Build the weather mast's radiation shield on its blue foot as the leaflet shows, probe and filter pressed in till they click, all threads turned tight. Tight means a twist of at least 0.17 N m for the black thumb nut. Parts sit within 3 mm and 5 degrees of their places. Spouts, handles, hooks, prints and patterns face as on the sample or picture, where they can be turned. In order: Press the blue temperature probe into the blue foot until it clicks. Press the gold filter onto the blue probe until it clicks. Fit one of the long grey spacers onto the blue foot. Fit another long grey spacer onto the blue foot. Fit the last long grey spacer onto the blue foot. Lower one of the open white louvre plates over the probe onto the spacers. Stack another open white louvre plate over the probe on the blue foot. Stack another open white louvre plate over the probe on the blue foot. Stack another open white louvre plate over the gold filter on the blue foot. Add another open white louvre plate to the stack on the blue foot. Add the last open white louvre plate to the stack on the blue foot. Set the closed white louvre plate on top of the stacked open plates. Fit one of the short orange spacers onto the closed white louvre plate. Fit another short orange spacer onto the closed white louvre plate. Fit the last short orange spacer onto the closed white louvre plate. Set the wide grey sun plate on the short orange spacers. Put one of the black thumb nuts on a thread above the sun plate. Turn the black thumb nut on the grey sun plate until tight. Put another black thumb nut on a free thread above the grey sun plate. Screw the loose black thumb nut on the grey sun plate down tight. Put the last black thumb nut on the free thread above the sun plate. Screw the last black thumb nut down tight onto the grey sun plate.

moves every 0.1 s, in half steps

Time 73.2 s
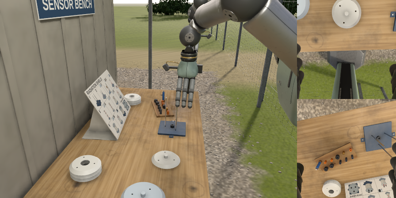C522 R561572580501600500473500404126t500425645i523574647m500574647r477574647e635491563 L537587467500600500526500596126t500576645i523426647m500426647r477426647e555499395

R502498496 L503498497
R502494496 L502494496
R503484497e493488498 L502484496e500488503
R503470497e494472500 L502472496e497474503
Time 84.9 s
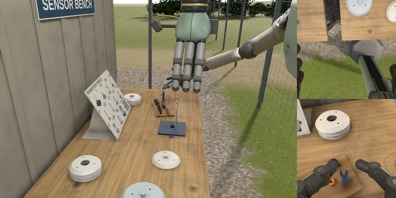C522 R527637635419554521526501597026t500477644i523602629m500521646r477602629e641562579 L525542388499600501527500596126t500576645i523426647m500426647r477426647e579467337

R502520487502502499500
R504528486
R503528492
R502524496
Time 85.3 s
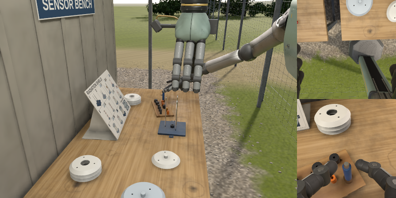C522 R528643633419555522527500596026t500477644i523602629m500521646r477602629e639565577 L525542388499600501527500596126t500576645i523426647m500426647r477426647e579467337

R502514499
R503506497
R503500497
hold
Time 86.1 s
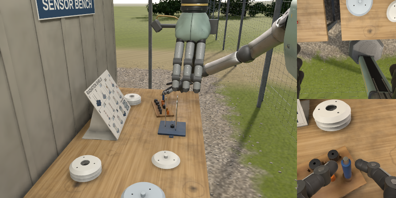C522 R527646633419555522526500597023t500479645i523602629m500519647r477602629e637566575 L525542388499600501527500596126t500576645i523426647m500426647r477426647e579467337

Rt500510501m500494500
Rt500505500m500494500
Rt500505500m500495500
R503494497t500505497i500499501m500490496r500499501
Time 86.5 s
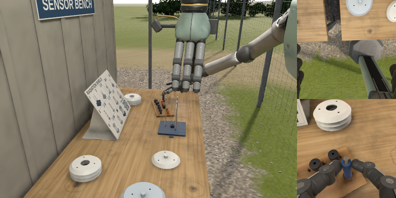C522 R527646633419555522526500597011t500485645i523602629m500514647r477602629e636566575 L525542388499600501527500596126t500576645i523426647m500426647r477426647e579467337

R502490499t500515493i500497503m500476488r500497503
R502482499t500523487i500495505m500465478r500494505
R500472494t500521489i500494505m500469481r500494505
R504458486500494500500t500522489i500494505m500467481r500494505
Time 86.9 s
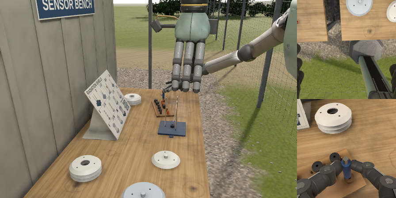C522 R527642633419555521525500597007t500487644i523597634m500512646r477597634e639565577 L525542388499600501527500596126t500576645i523426647m500426647r477426647e579467337

R506448471500486500500t500523488i500494505m500466479r500494505
R508450442500474500500t500524488i500493505m500464478r500493505
R508458416500462500500r500493504e534464523
R509464401500454500500i500495504m500465478r500493504e524462521
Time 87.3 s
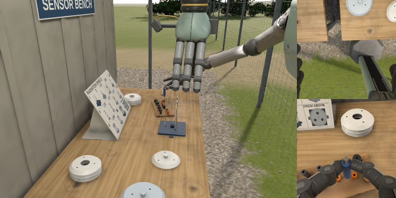C522 R529633619417555503504500600007t500487644i523590639m500512646r477589639e648558582 L525542388499600501527500596126t500576645i523426647m500426647r477426647e579467337

R508466400500450500500t500523488i500495503r500493504
R508470400500448500500t500522488i500495503r500493504
R508470397500446500500i500497502m500465479r500493504
R509470399500446500500t500522489i500497502m500466479r500494503
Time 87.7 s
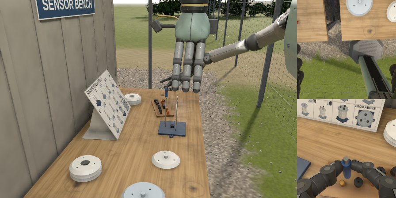C522 R530627597421555472466499594007t500487644i523586642m500512646r477581644e650552585 L525542388499600501526500596126t500576645i523426647m500426647r477426647e579467337

R508468397498444501500
R507468396498442501500i500499500r500497501
R505468397500442500500
R504466398500446500500
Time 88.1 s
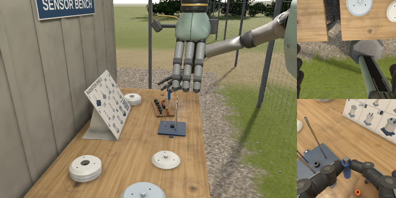C522 R532620575439555443431499572007t500487644i523584643m500512646r477578645e643548586 L525542388499600500527500596126t500576645i523426647m500426647r477426647e579467337

R504466398500448500500i500498501
R505466397499450498500i500496502e431474491
R506466401499454498500
R505470415500464500500
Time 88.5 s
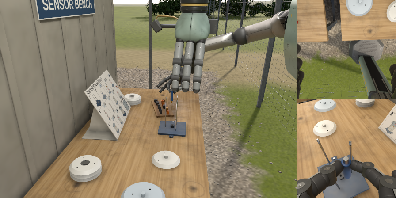C522 R533614553463554425411500545007t500487644i523581644m500512646r477578645e631543585 L525542388499600500527500596126t500576645i523426647m500426647r477426647e579467337

R505476429500472500500
R505488451500480500500i500498501
R503496470500488500500
R504498486500494500500
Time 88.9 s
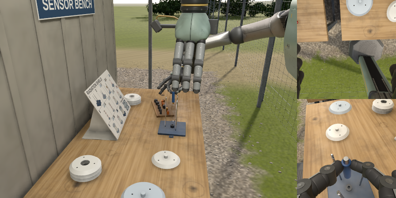C522 R534612544472555421406500533007t500487644i523579645m500512646r477578645e625542583 L525542388499600501527500596126t500576645i523426647m500426647r477426647e579467336

hold
hold
hold
hold
R503510497500500503500
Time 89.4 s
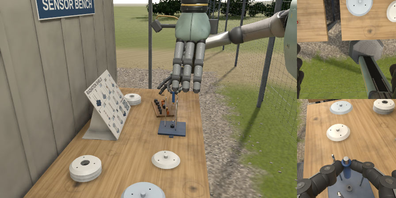C522 R534612544473554421405500532007t500487644i523579645m500512646r477578645e624542583 L525542388499600501527500596126t500576645i523426647m500426647r477426647e579467336

R505526496
R505548496500500503500
R503566497
R502576499
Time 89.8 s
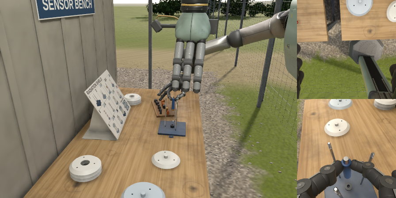C522 R534623543472554420405498532007t500487644i523579645m500512646r477578645e622546581 L525542388499600501527500596126t500576645i523426647m500426647r477426647e579467336

R502578499
R502572499
R504560499
R504540499
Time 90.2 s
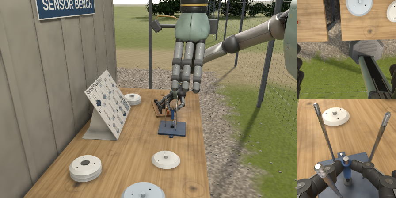C522 R534638544472554420405498532007t500487644i523579645m500512646r477578645e615553574 L525542388499600501527500596126t500576645i523426647m500426647r477426647e579467336

R502522499
R502508499
hold
hold
hold
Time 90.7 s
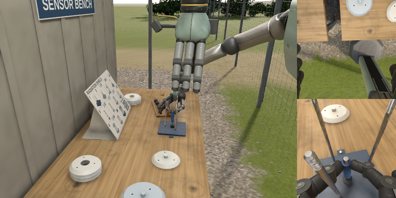C522 R534640544472554421405498532007t500487644i523579645m500512646r477578645e613554573 L525542388499600501527500596126t500576645i523426647m500426647r477426647e579467336

R504504499
R506510500
R504510499498500501500
R503506497
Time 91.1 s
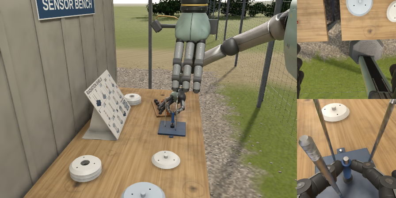C522 R534642544471553420405498532007t500487644i523579645m500512646r477578645e613555572 L525542388499600501527500596126t500576645i523426647m500426647r477426647e579467336

R503506497
R503506497
R503506497
R503504500
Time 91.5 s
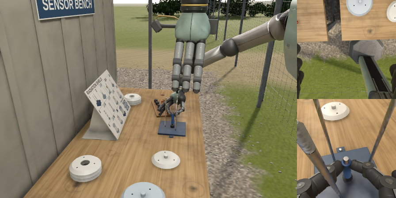C522 R534644544471553420405498532007t500487644i523579645m500512646r477578645e611556570 L525542388499600501527500596126t500576645i523426647m500426647r477426647e579467336

hold
hold
hold
R503506497
R503510497
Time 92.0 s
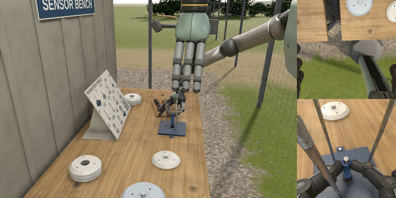C522 R534645544471553420405498532007t500487644i523579645m500512646r477578645e611556570 L525542388499600501527500596126t500576645i523426647m500426647r477426647e579467336

R503514497
R504514499
R504518499
R504520499
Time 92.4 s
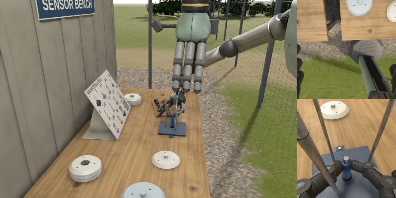C522 R534646544471553420405497532007t500487644i523579645m500512646r477578645e609557568 L525542388499600501527500596126t500576645i523426647m500426647r477426647e579467337

hold
R504512499
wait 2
R504502499t500512495m500481491
R506494500t500499500m500499500
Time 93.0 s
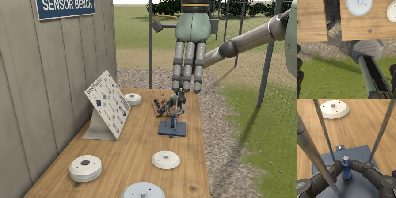C522 R534646544471553420405497532007t500487644i523579645m500512646r477578645e609558568 L525542388499600501527500596126t500576645i523426647m500426647r477426647e579467337

R503494500m500501500
R503492500t500499500
R504480499m500500499
R505464496503498500500m500499499
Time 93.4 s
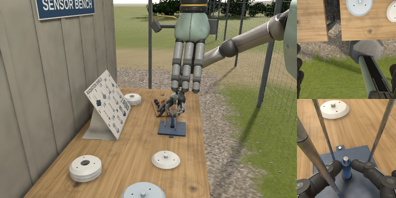C522 R534645544471553420405498532011t500485644i523579645m500514646r477578645e611557570 L525542388499600501527500596126t500576645i523426647m500426647r477426647e579467336

R507444496514484495500t500497500m500502500
R509430498529468493500t500495500i500509495m500506500r500509495
R510424499536458495500t500495500i500514492r500514492
R516424500539452495500t500496500i500514492r500514492e451402498
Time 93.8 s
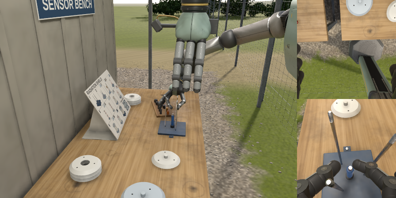C522 R536632544488567427401497513018t500482644i523586642m500517646r477584642e608543574 L525542388499600501526500596126t500576645i523426647m500426647r477426647e579467336

R518426503541450498500i500513491m500502501r500516490
R520432504538450501500t500498501i500510493r500512492
R520434504534446505500i500507494r500509493
R519436507532444509500i500506495e467416484
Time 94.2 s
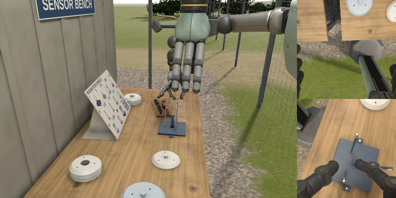C522 R540617546511585448403497474023t500479645i523599633m500520647r477601631e601525574 L525542388499600501527500596126t500576645i523426647m500426647r477426647e579467336

R519438510529444512500r500502498e480414483
R518442511525444513500i500502498r500504497e483418480
R518444514522442513500e488428484
R516446518519438515500r500503497e498438489
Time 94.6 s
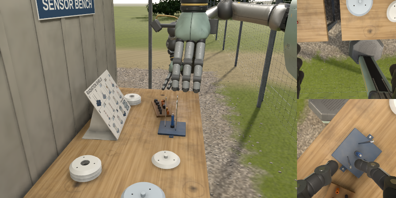C522 R543605549519594473423497436023t500478645i523601631m500520647r477602630e600507572 L525542388499600501527500596126t500576645i523426647m500426647r477426647e579467336

R518448524516430518500i500503498r500501499e508442493
R518448535513422518500
R514458546509416516500i500502498
R511474555503412513500
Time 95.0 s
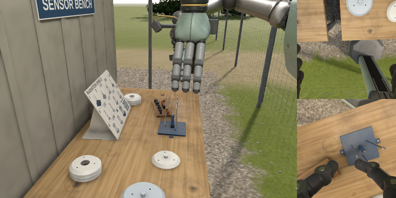C522 R546595557516598492470497405023t500478645i523603629m500520647r477603629e604495572 L525542388499600501527500596126t500576645i523426647m500426647r477426647e579467336

R501498558502410509500
R493520559501408504500
R485538556503408497500
R483548550505412493500e455532473
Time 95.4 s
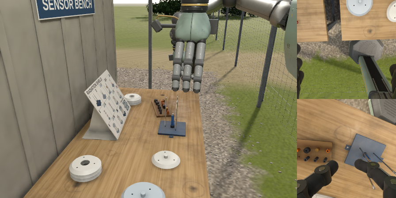C522 R545598570515599503537497407023t500478645i523602629m500520647r477603629e601494570 L525542388499600501527500596126t500576645i523426647m500426647r477426647e579467336

R482556543508412491500e453548474
R483562539512414489500e455552473
R484556530515424490500e461548473
R487554525518434490500e472548480
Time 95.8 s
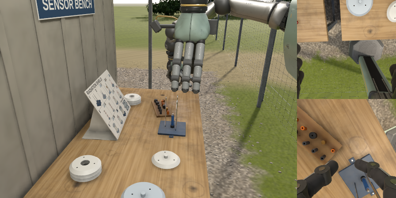C522 R540611579517596520584496446023t500478645i523602629m500520647r477603629e593503565 L525542388499600501527500596126t500576645i523426647m500426647r477426647e579467336

R487552522520438493500e476550484
R487554522522440494500e485552492
R487558522524440497500e496554501
R489562521528442499500e504560507
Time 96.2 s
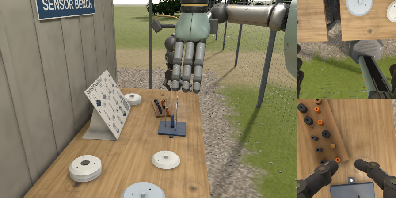C522 R536623585508591541599496489023t500478645i523602629m500520647r477603629e590514564 L525542388499600501527500596126t500576645i523426647m500426647r477426647e579467336

R489562521530444503500e512564511
R489566521531444505500e520568517
R487566522532446509500e527570519
R487570519532448512500e534570521
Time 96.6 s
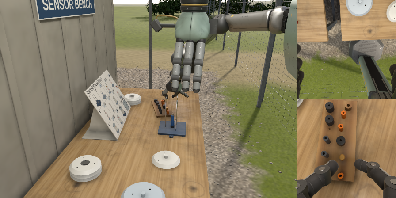C522 R532637589485579559595496530023t500478645i523602629m500520647r477603629e594528567 L525542388499600501527500596126t500576645i523426647m500426647r477426647e579466337

R490566516527454513500e536562519
R493554514523464514500e530550513
R498540507516476512500e522538507
R501526502509484508500e514524504
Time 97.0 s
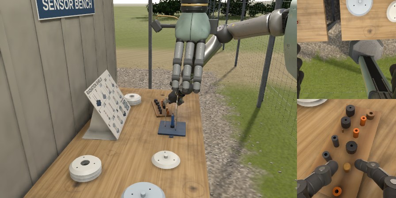C522 R530649592462566565584495554023t500478645i523602629m500520647r477603629e601539570 L525542388499600501527500596126t500576645i523426647m500426647r477426647e579467337

R500508500e504506502
R503502500500496503500
hold
hold
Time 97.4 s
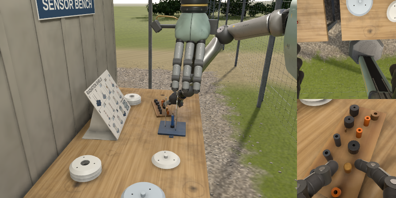C522 R530651592458564564582496558023t500478645i523602629m500520647r477603629e602540571 L525542388499600501527500596126t500576645i523426647m500426647r477426647e579467337

hold
hold
R503500500
R501500502
hold
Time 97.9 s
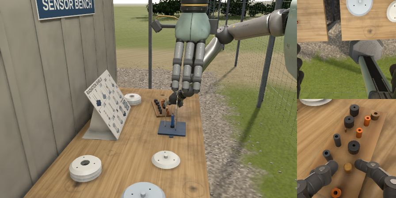C522 R530651593458564564582497558023t500478645i523602629m500520647r477603629e602540571 L525542388499600501527500596126t500576645i523426647m500426647r477426647e579467337

R503498500
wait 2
R503506503
R501518507e502524493
R501526504e503532492
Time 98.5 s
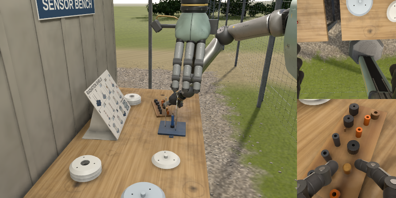C522 R530653593458564564582496558023t500478645i523602629m500520647r477603629e602542570 L525542388499600501527500596126t500576645i523426647m500426647r477426647e579467337

R503528503e501530489
R503522500500500500500
R503514500
R502506499
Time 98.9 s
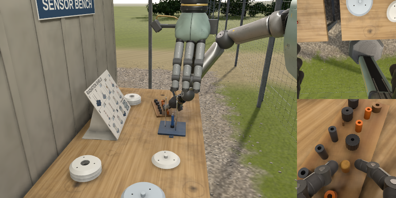C522 R530658594458564564582496557023t500478645i523602629m500520647r477603629e602546569 L525542388499600501527500596126t500576645i523426647m500426647r477426647e579467337

hold
R502498499
hold
Rt500503500m500498500
R502500499t500506500m500494500
R502502499
